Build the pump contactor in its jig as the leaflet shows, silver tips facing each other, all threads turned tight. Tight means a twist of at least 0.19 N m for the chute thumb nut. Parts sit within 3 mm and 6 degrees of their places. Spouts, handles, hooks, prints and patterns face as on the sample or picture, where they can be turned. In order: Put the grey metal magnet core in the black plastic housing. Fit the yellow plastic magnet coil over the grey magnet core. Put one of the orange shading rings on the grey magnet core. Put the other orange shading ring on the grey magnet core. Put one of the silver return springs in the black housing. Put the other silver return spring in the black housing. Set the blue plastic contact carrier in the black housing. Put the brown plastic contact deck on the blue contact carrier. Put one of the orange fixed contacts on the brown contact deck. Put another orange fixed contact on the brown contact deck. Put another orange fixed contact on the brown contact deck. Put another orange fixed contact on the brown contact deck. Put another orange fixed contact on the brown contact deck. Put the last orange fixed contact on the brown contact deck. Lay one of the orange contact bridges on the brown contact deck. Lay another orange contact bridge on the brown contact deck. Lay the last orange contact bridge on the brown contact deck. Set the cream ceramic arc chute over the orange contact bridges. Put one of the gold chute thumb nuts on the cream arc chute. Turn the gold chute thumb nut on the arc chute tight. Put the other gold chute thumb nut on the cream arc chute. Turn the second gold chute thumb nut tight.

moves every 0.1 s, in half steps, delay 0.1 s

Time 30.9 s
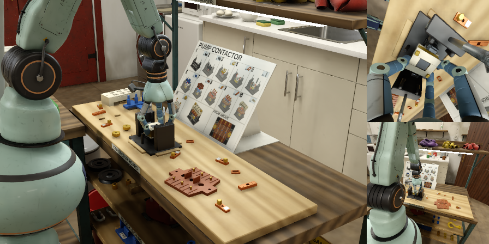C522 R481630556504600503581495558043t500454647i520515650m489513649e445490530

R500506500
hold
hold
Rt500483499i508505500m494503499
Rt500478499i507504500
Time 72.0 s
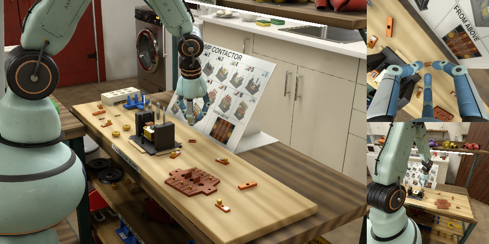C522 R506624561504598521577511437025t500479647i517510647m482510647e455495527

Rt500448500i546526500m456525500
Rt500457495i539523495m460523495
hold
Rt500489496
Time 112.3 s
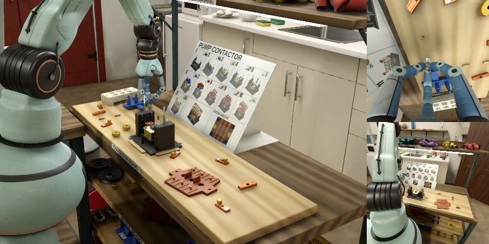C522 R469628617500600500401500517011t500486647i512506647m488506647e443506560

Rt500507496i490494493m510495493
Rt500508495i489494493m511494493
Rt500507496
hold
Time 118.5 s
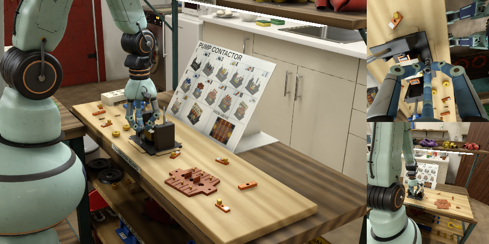C522 R468626549501600497402501521016t500484646i514508646m486507646e438486527

Ri501501500
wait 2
R500490500
R498480499
R498476499
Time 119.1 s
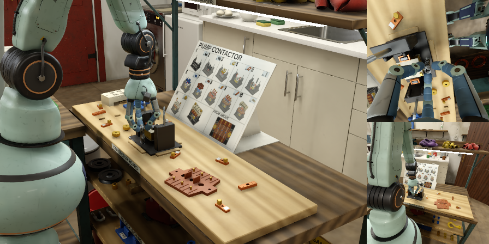C522 R468626549501600496402501521018t500483646i515509646m485509646e437486526

R500480500
R502488501
hold
hold
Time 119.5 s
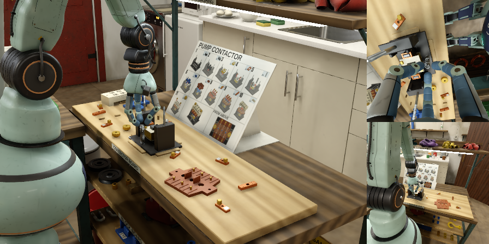C522 R467622549501600497402501521018t500483646i515509646m485509646e433484523

hold
R500490500t500498500i501501500m499501500
R500476500
R498454499
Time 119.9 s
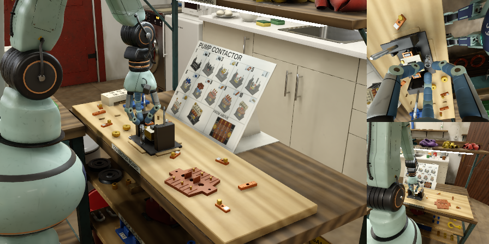C522 R468620549501600497402501521020t500482646i516509646m485509646e433484523

R497434501m499500500
R500414504500502500500
R497406515500504500500
R492426545500510500500
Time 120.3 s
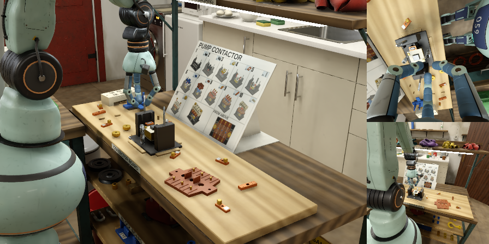C522 R467604550501600497402502522021t500481646i516509646m484509647e422480515

R489458576500518500500
R487496594502524501500
R485524600502526501500
R484538602502524501500
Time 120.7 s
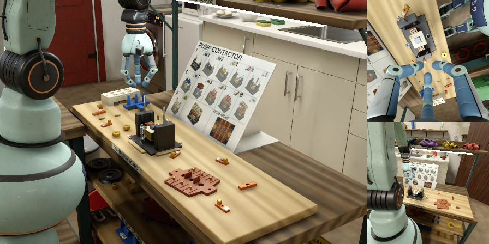C522 R465597566501600497407502536021t500481646i516510646m484509647e420480514

R484540602503524502500
R484540602504526500500
R484538602503526499500
R484538602503524499500
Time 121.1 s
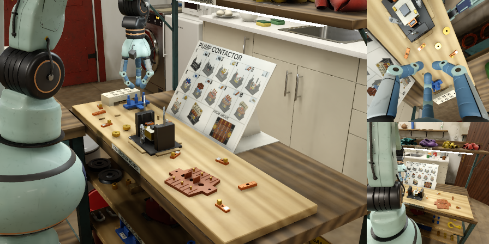C522 R461605588501600497415502552021t500481646i516510646m484509647e429485530

R484540602504524500500
R484540602504526500500
R485538600503526499500
R485540600503524499500
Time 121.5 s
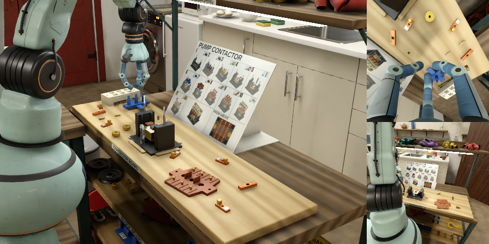C522 R458613610501600498426502568021t500481646i516510646m484509647e434493548

R484538595504524500500
R487532582504522500500
R490526567502518501500
R494518546502510501500
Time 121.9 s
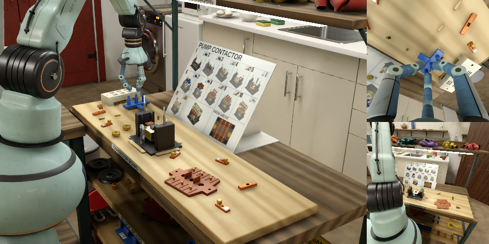C522 R454620630500600499439501579021t500481646i516510646m484509647e435504563

R497512527503506499500
R500506512
hold
R500500500
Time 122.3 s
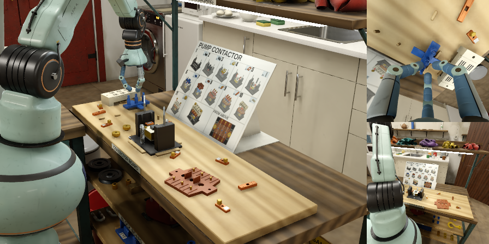C522 R454623635500600500442500581021t500481646i516510646m484509647e435509568

hold
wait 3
R502510501
R504524500499502502500
R504534500
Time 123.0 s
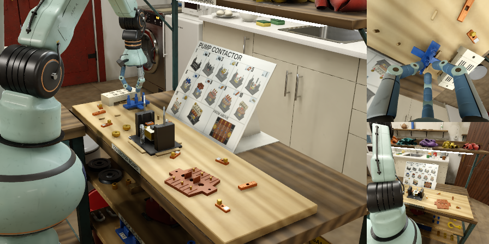C522 R454623635500600500442500581021t500481646i516510646m484509647e435509568

R502538501500500500500
R500532500
R500522500
hold
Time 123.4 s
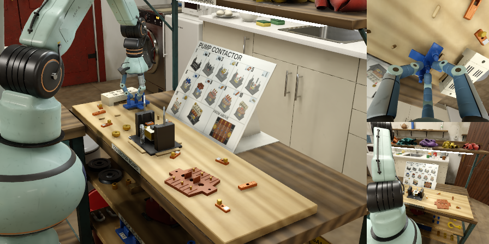C522 R454631635500600500442500582021t500481646i516510646m484509647e437513571

hold
hold
hold
Rt500504500i496498500m504498500
hold
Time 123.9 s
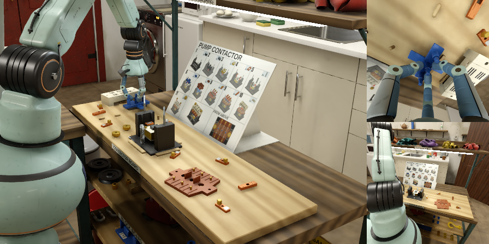C522 R454632635500600500442500582021t500481646i516510646m484509647e437514572

Ri496497500m504498500
Rt500504501i496497500m505497500
Rt500504501i496497500
Rt500504500i499500500m502499500
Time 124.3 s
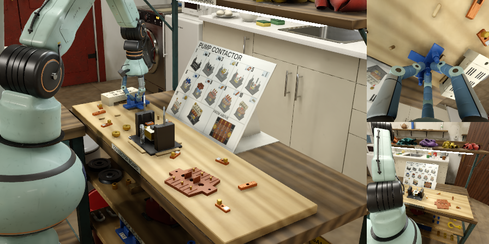C522 R454632635500600500442500582012t500485646i512507647m488507647e437513572

Rt500508495i488493493m512493493
Rt500517488i476486482m524486482
Rt500524483i468481473m531481472
R500500500i470482474m530483474
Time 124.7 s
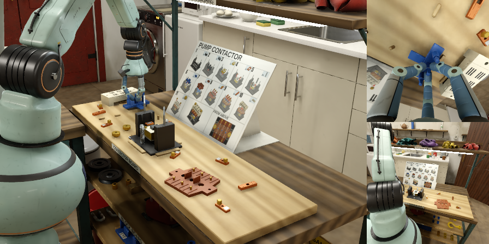C522 R454632635500600500442500582008t500488646i511506646m490506646e437514572

Rt500523485m529483475
Rm529484476
Ri470482475
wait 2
R500488500
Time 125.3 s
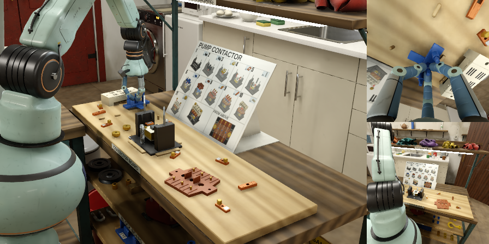C522 R454632635500600500442500582007t500488645i510506646m491505646e437514572

R501476498
R503458488500506500500
R507446474500514500500
R513440451500528500500
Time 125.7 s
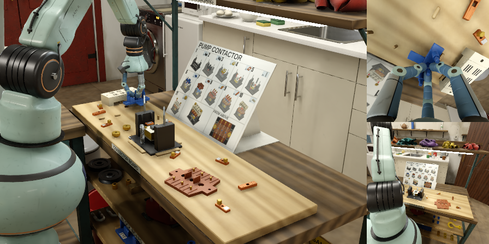C522 R454627634500600500444500583007t500488645i510506646m491505646e436511569

R518442431500540500500
R523446417500548500500
R526450412499552502500
R525450409499554502500
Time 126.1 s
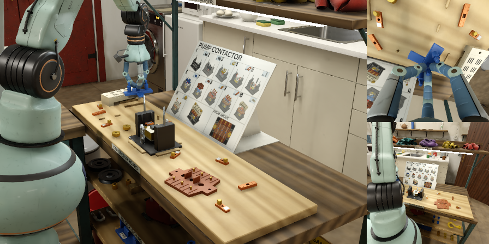C522 R458615620500600501469499595007t500488645i510506646m491505646e436499556

R525450406499554502500
R525448406497554501500
R526450408497552501500
R525450409497552501500
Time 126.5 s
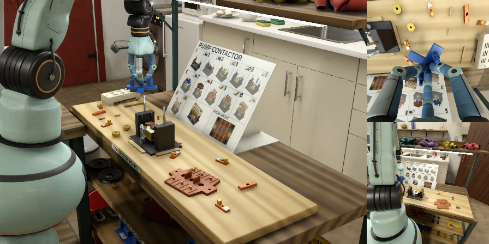C522 R464604600499600501509499600007t500488645i510506646m491505646e433489539

R526450408497554501500
R526450408497554501500
R526450408497554501500
R526448408498554499500
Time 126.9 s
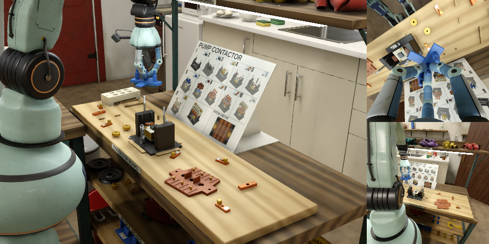C522 R470594580499600500547500588007t500488645i510506646m491505646e427482523

R525456409498552499500
R524490415497548501500
R521532428497542501500
R515572458497526501500
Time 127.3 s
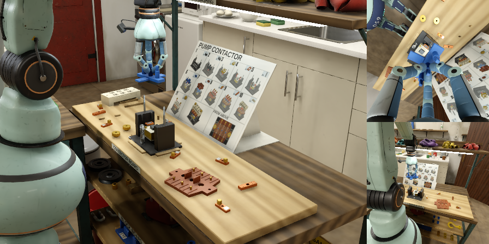C522 R475586561499600501577500564007t500488645i510506646m491505646e419479512

R507594485500510500500
R501592498
R500576500
R500552500
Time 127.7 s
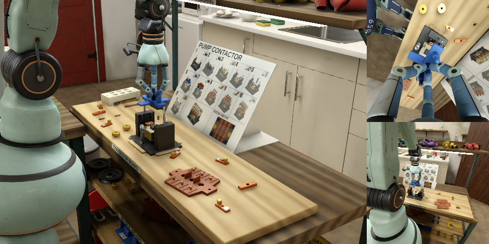C522 R477604555499600500584501554007t500488645i510506646m491505646e427482518

R500530500
R498512499
R500502500
Rt500522486i471481474m529485476
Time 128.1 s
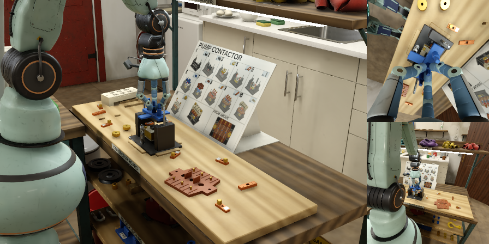C522 R477612555499600500584501554007t500488645i510506646m491505646e432483522

hold
hold
hold
hold
R498504499503500499500
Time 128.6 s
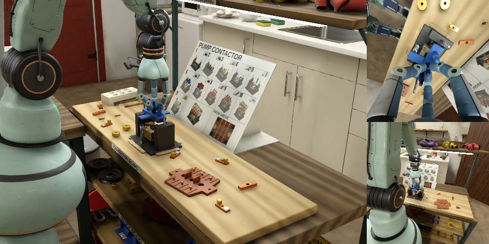C522 R477612555499600500584501554007t500488645i510506646m491506646e432483522

R498508499504502498500
R498508499504502498500
R500508500
R500510500
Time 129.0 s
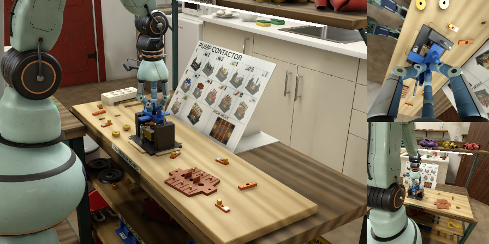C522 R477614555500600503585499553007t500488645i510506646m491506646e432483521

R500512500
R500512500
R500510500
hold
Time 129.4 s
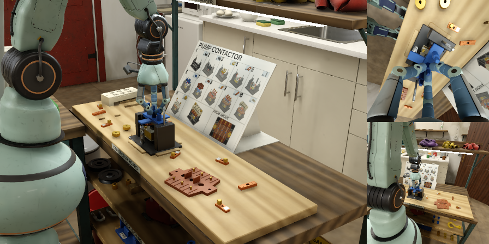C522 R477616555500600503585498553007t500488645i510506646m491506646e434484523

hold
hold
R500500500t500512494i483490489m516491490
Rt500499500i499500500m501500500
Rt500498500i502501500m498501500
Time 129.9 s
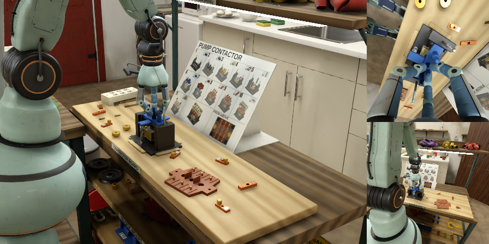C522 R477617555500600503585498553008t500488646i511506646m491506646e435485523

Rt500497500i503501500m497502500
Ri502501499
hold
Ri501501500m498501500
Rt500499500m498501500
Rt500498501i501501501
Rm498501501
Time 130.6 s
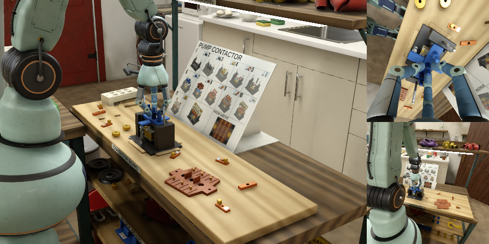C522 R477617555500600503585498553016t500484646i514508646m486508646e435484523

hold
Rt500499500i501501500
Rm499500500
R500494500
R500484500
R500476500
R500474500
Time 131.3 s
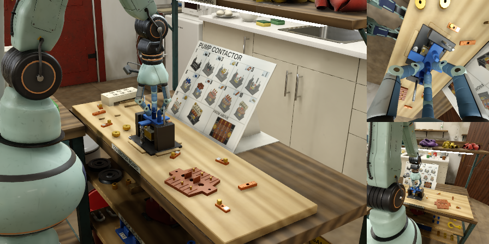C522 R477615555500600503585498553020t500482646i516509647m484509647e434484522

R500482500
R500492500
R500498500
hold
